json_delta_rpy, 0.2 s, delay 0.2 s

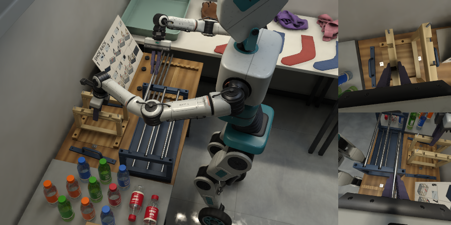R 492 -37 949, -9 50 -86, 99 17 -1, 12. L 658 280 861, 20 3 -98, 15 -99 0, 24. Base. Camera -28 1222 2174, 21 -63 -75, -93 -37 4

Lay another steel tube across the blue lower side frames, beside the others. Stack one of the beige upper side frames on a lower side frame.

{"right": {"position": {"x": -8.4, "y": 47.4, "z": -1.1}, "grip": 0.00}, "left": {"grip": 0.00}}
